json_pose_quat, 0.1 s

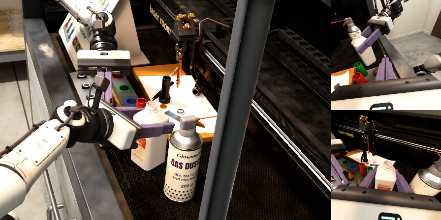R 569 63 106, 64 67 -37, 72 -69 0, 60. L 446 120 74, 14 -88 -45, -99 -16 0, 1. Base. Camera 559 -793 726, 2 82 -57, 100 3 8
{"right": {"position": [0.569, 0.063, 0.106], "rotation": [0.221, -0.761, -0.324, -0.517], "gripper": 0.060}, "left": {"position": [0.446, 0.120, 0.074], "rotation": [0.341, 0.647, -0.553, 0.399], "gripper": 0.001}, "base": [0.000, 0.000, 0.000]}

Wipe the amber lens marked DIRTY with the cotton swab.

{"right": {"rotation": [0.222, -0.761, -0.323, -0.517], "gripper": 0.048}, "left": {"position": [0.459, 0.122, 0.073], "rotation": [0.340, 0.647, -0.554, 0.398], "gripper": 0.000}}
